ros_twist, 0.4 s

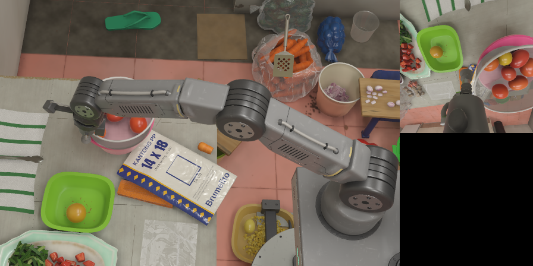R 698 -151 975, 14 0 -99, 0 -100 0, 40. Base. Camera 494 601 2426, -4 -47 -88, -100 -1 6

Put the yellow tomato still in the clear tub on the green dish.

twist: {linear: {x: -0.038, y: -0.188, z: 0.037}, angular: {x: 0.00, y: 0.00, z: 0.00}}
gripper: {position: 0.040}
cmd_vel: {linear: {x: 0.000, y: 0.000}, angular: {z: 0.000}}
